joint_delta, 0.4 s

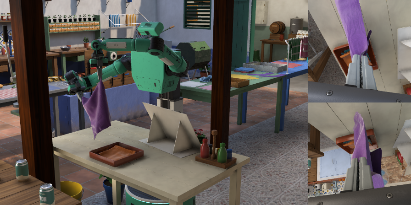R joints 48 46 -39 102 -85 73 140, 616 -184 268, 15 73 -67, -98 20 -1, 2. L joints 119 13 -104 78 114 -93 121, 623 18 442, 3 9 -100, -86 51 2, 2. Torso joints 703. Base. Camera 2298 1907 887, -74 -63 -24, -65 76 -1

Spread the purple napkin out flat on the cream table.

R581497470467513621477499 L492524511552487518375498 B500500500
